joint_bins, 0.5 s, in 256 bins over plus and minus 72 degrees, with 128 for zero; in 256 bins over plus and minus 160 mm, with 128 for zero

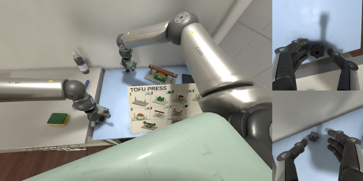R joints 103 14 -124 73 -60 -6 -87, 726 -163 76, 41 -16 -90, -52 -85 -9, 53, tips 0 -36 145, 23 34 147, 0 34 147, -23 34 147. L joints 99 31 -118 129 -67 -8 146, 369 131 21, 0 0 -100, -77 63 -1, 52, tips 0 36 145, 23 -34 147, 0 -34 147, -23 -34 147. Torso joints 773. Base. Camera 124 -23 608, 54 -18 -82, -32 -95 0

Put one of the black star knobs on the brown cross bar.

120 122 129 116 131 123 105 107 128 128 128 128 128 128 128 128 128 128 128 128 128 128 128 128 128 128 128 106 128 128 128 128 128 128 128 128 128 128 128 128 129 128 128 128
